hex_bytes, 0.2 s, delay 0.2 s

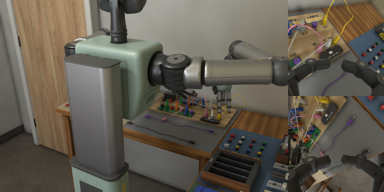R 340 619 1382, -14 88 45, 20 47 -86, 16, tips 0 -18 129, 23 103 129, 0 16 131, -23 98 133. L 260 685 1549, 82 57 7, 30 -32 -90, 16, tips 0 18 129, 23 -103 129, 0 -16 131, -23 -88 140. Base. Camera 849, -1 40 92, 100 3 0

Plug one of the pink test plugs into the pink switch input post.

8018047FD800800800E0280080080080080080080080080080080080080C80E814800800800DEF8008008008008008008008008008007FD7D6800800800
